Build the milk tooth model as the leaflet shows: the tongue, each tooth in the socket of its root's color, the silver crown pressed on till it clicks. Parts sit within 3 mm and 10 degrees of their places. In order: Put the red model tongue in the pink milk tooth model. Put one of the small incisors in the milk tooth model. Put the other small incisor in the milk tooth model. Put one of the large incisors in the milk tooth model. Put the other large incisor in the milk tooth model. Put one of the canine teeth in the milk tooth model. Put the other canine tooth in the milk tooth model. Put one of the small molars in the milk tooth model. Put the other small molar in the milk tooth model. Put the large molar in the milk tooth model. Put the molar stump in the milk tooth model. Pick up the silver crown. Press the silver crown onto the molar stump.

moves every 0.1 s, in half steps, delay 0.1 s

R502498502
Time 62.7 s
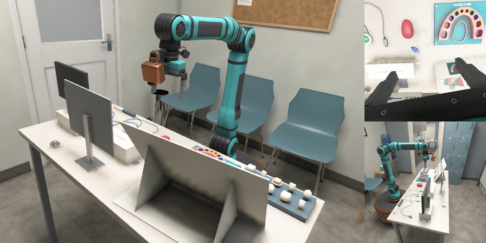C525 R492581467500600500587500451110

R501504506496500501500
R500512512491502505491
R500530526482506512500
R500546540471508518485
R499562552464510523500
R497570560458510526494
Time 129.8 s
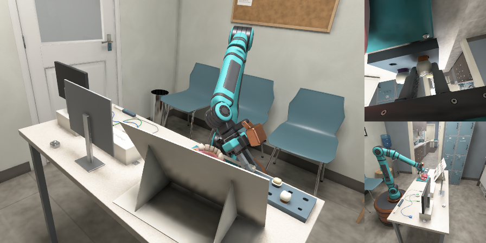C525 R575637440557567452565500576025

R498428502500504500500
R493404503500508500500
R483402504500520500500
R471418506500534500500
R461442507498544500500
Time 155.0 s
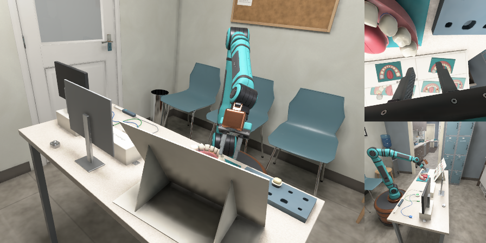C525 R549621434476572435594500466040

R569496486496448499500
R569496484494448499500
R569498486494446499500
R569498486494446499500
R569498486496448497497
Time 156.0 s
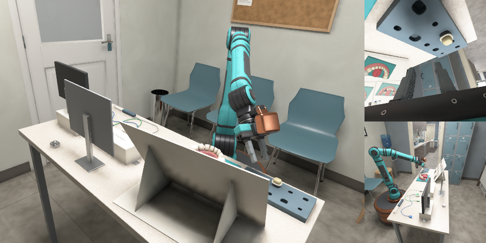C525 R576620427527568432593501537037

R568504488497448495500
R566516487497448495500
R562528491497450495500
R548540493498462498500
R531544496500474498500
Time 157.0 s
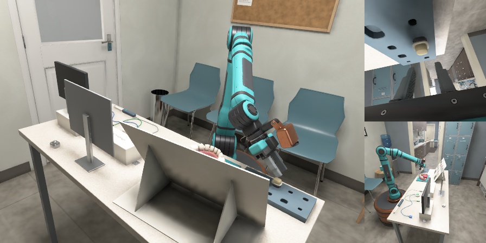C525 R594628423557566451565500576037

R500506502
R500516502
R499528504
R499534504
R499534504
R500530502
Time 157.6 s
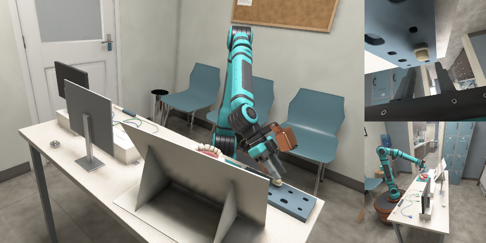C525 R594632424557566451565500576037

hold
R500510502
hold
R500500502498500500463
R500498502
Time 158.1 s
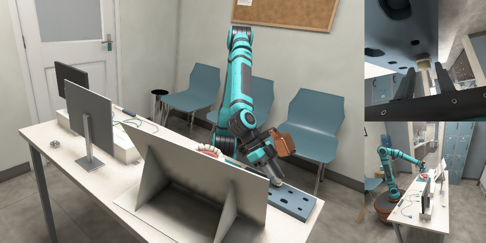C525 R594637424557566451565500576037

hold
hold
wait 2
R500480502
R500460502
R497424504500502500500
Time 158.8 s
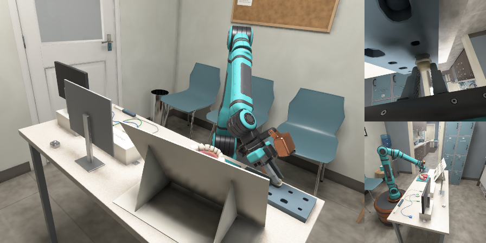C525 R594636424557565451565500576021

R489400507500506500500
R469394516500518500500
R446408527500532500500
R428438534500544500500
R420462537500548500500
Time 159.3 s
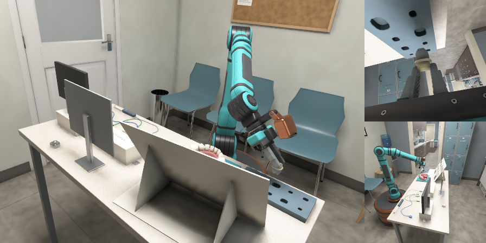C525 R590619425553566447571500571021

R418484537500550500500
R416492537498552500500
R416498537500552502500
R416498539500552502500
R416498539500552502500
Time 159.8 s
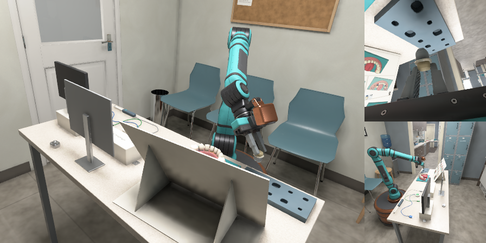C525 R573615432533565432591499543021

R416500539500552502500
R416500539500552502500
R416500539500552502500
R416498539500550502500
R416498539500550500500
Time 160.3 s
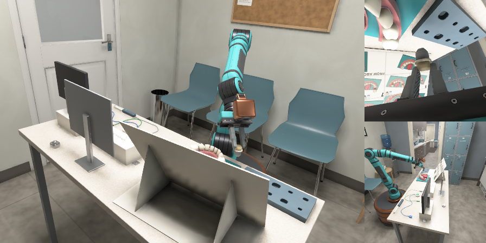C525 R556615440507565425600499508021

R416500539500552500500
R416500539500552500500
R416500539500552502500
R415498540500552502500
R415498540500552502500
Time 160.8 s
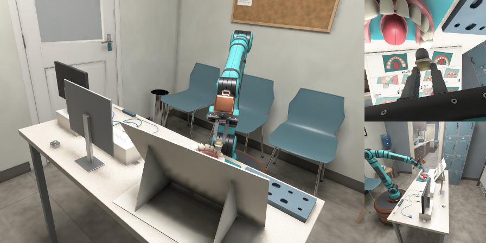C525 R539615447481566427596499473021

R415498540502552502500
R415500540502552502500
R415506540502552502500
R420522539500550502500
R426538536500546502500
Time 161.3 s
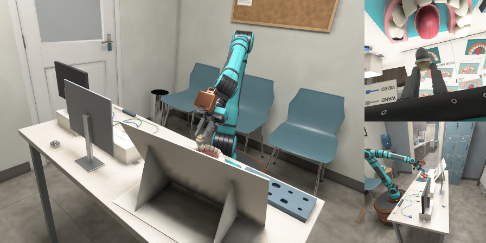C525 R524615454458566437583499444021

R448550527500534502500
R469550516
R489536507502508500500
hold
hold
